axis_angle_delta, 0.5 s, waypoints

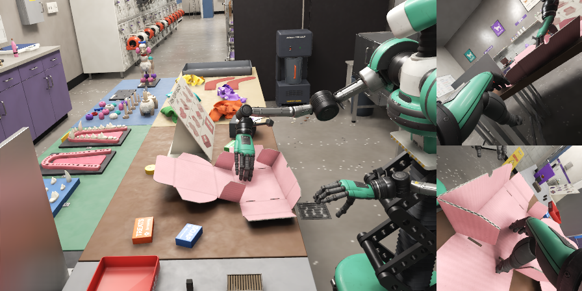R 613 -80 816, 15 3 -99, -11 99 1, 92, tips 14 -6 125, 21 101 125, 4 100 125, -13 102 122, -28 100 104. L 365 161 808, 66 -2 -75, -75 1 -66, 82, tips 15 1 125, 21 -95 126, 4 -95 125, -12 -96 122, -28 -97 106. Base. Camera 663 1177 1476, 4 -92 -40, -100 -2 -5

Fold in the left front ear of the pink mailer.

right position: 0.0 -0.1 -0.7; rotation: -0.88 0.38 -0.30 0.7; gripper: 9.4; thumb: 0.1 -0.1 0.0; index: 0.0 0.1 0.1; middle: 0.0 0.1 0.0; ring: 0.0 0.0 0.0; little: 0.0 0.1 -0.1
left position: 3.7 -0.4 -1.3; rotation: -0.01 0.58 0.82 7.9; gripper: 8.2; thumb: 0.0 0.0 0.0; index: 0.0 0.0 0.0; middle: 0.0 0.0 0.0; ring: 0.0 -0.1 0.0; little: 0.0 -0.1 0.0
base: 0.0 0.0 0.0
